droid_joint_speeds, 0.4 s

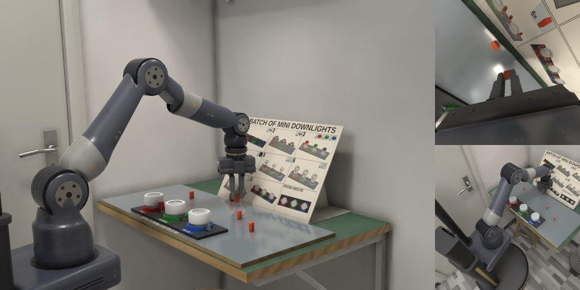R joints 15 48 64 0 68 -63, 593 -146 48, 0 0 -100, 74 -67 0, 14. Torso joints 425. Base. Camera -649 -1051 453, 78 61 -16, 61 -79 -3

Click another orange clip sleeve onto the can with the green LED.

[0.07, -0.63, 0.74, 0.00, -0.11, -0.54, 1.00, 0.000, 0.000, 0.000, 0.000]
